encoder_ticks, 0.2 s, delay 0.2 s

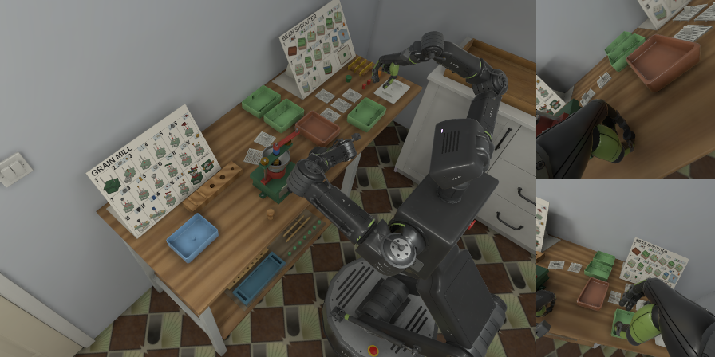R joints 122 73 -83 110 -87 88 -125, 435 -310 319, 4 26 -97, 98 -17 -1, 26, tips 15 26 124, 24 67 125, 6 67 125, -10 40 66, -22 39 60. L joints 102 2 -117 96 60 -68 106, 486 -64 15, 0 0 -100, -100 -1 0, 4, tips 15 -34 124, 16 -61 125, 7 -44 67, -10 -41 58, -21 -41 53. Torso joints 341. Base. Camera -39 780 1287, 41 -42 -81, -73 -68 -1
3442,2874,1101,3302,1060,3049,620,26,15,26,124,24,67,125,6,67,125,-10,40,66,-22,39,60,3204,2074,721,3138,2727,1270,3257,4,15,-34,124,16,-61,125,7,-44,67,-10,-41,58,-21,-41,53,341,0,0,2048

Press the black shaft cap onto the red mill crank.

3442,2874,1102,3303,1060,3049,621,26,15,26,124,24,67,125,7,67,125,-10,40,66,-21,39,60,3234,2088,750,3153,2761,1252,3233,0,17,-53,117,19,-44,119,7,-44,64,-10,-42,56,-21,-41,51,341,0,0,2048
